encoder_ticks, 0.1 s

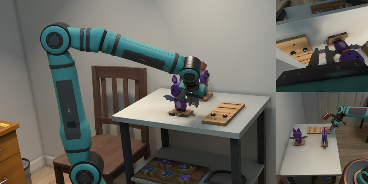R joints 71 -8 121 35 66 -77, 335 -436 87, 52 10 -85, 9 98 18, 20. Camera -1239 -808 642, 89 36 -28, 35 -93 -10
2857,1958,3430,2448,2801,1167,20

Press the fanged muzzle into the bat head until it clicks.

2888,1905,3510,2632,2750,1032,0
